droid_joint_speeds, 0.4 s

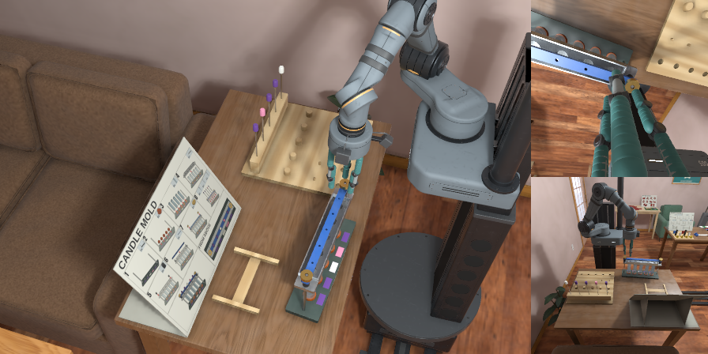R joints 45 -112 24 104 -16 59 -4, 313 223 232, 1 2 -100, 82 -57 0, 42. Torso joints 799. Base. Camera 241 1234 1498, 16 -60 -78, -97 -25 -1

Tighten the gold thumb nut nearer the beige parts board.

[0.12, -0.05, -0.08, 0.24, 0.05, -0.19, -0.37, 0.67, 0.000, 0.000, 0.000, 0.000]
